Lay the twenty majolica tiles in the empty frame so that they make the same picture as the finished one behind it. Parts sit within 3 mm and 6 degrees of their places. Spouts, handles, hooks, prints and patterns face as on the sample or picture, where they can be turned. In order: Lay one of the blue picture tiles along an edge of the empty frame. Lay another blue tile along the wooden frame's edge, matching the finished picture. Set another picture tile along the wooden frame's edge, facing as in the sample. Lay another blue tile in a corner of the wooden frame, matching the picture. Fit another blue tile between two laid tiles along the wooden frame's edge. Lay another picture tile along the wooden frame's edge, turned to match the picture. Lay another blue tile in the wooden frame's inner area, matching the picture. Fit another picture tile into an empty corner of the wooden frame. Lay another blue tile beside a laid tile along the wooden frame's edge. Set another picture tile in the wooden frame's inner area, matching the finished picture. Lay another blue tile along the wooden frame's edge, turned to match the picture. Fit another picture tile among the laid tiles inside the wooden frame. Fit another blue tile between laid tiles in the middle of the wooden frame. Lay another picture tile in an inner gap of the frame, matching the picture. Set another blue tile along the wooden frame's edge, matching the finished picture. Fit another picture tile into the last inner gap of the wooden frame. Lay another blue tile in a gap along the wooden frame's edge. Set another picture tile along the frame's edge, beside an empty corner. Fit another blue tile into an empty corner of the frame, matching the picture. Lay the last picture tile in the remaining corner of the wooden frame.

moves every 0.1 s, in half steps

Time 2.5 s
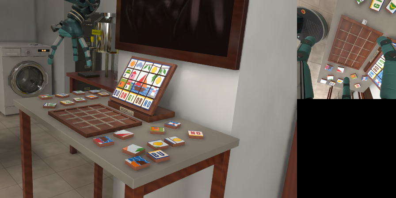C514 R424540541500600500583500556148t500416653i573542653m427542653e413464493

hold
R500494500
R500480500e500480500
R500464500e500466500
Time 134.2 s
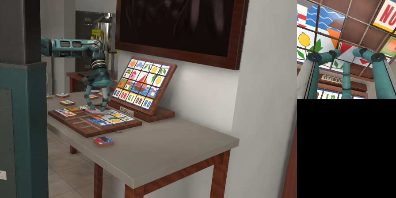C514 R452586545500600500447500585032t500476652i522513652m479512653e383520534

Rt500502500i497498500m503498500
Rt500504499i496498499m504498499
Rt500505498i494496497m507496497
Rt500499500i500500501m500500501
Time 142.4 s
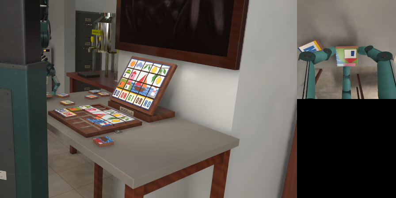C514 R372591612501600500401501484055t500464652i532519652m471517652e386520553

R528470478502518502500
R547476467504530502500
R564478455504540502500
R578482444508548505500
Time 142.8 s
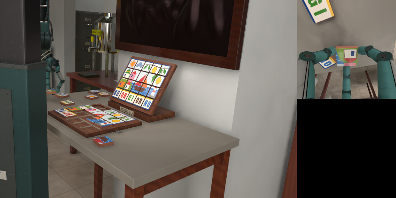C514 R382586605499600502400499505055t500464652i532519652m471517652e391521545

R585486438510552505500
R587492432508554503500
R589496433506554500500
R589500433502554500500
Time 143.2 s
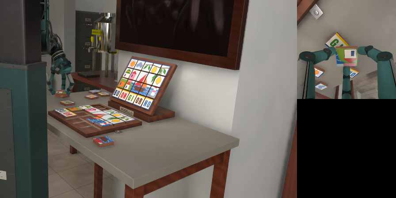C514 R401583591498600509411494544055t500464652i532519652m471517652e395521528

R587502432498552500500
R583504432494550502500
R581504432492552503500
R578504430496552504500
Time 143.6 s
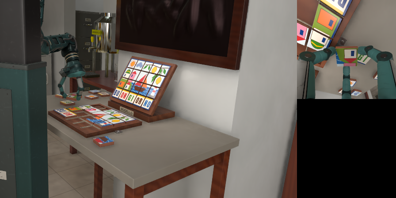C514 R419584575499600507435494576055t500464652i532519652m471517652e389520522

R570502425502548504500
R558502420506546504500
R546504417508544505500
R528506424508534505500
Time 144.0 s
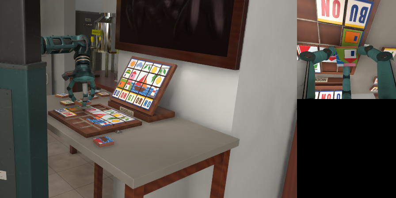C514 R432585558497599512467487594055t500464652i532519652m471517652e378519525

R509506432508522503500
R500506450506512500500
R494506467502506500500
R497504484500502500500
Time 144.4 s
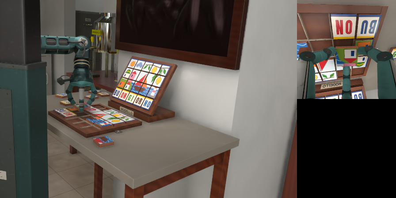C514 R432586547497598518479482596055t500464652i532519652m471517652e370517529

R498502494
hold
hold
R500512500500502500500
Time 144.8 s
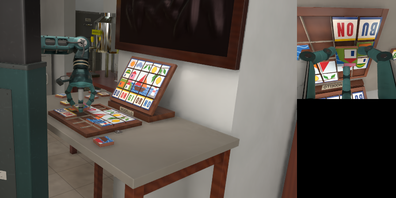C514 R432586546497598518479482596055t500464652i532519652m471517652e369517529

R500524498
R500522498500502500500
R500514498
R500508494
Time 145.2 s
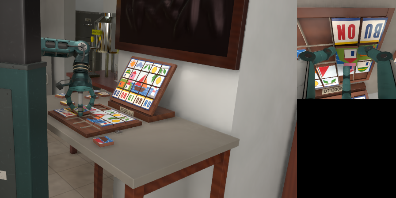C514 R432590546497598518480482596055t500464652i532519652m471517652e370517529

R501504492t500508498i490493497m507496498
Rt500503499i497498499m502499499
Rt500499500i501500500m499500500
Rt500499500m499501500
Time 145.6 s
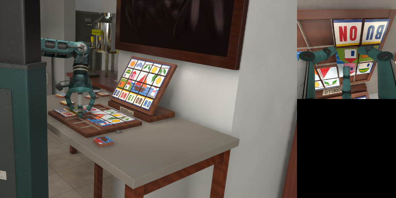C514 R432591545497598518480482596057t500463653i534519652m471517652e370517530

Rt500498500i501501500m498501500
Rt500498500i502501500m498501500
Rt500495500i504502500m494503500
Rt500494500i504502500
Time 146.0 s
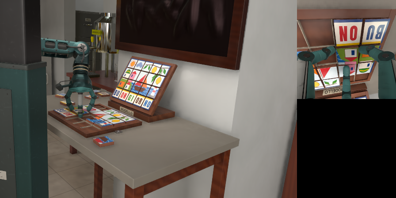C514 R432591545497598518480482596062t500461652i536521652m468519652e370517530

Rt500494500m495503501
hold
Rt500495500i501500500
Ri499499500
Rt500495501
R498500498t500495501
hold
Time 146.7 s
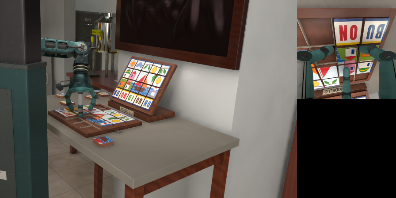C514 R433591545497598518480482596069t500457652i538522652m463521653e370517530

Rt500495501
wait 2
R498480498
R498462500
R507468515500492498500t500501500
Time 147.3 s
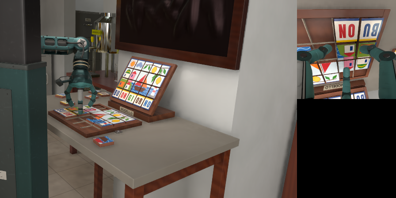C514 R433586545497598517479482596072t500453653i538522652m463521653e369517530

R514486533498482496500t500501500i502501500m498501500
R520496556496470496500
R519498574494460494500m498501500
R513498587495450492500
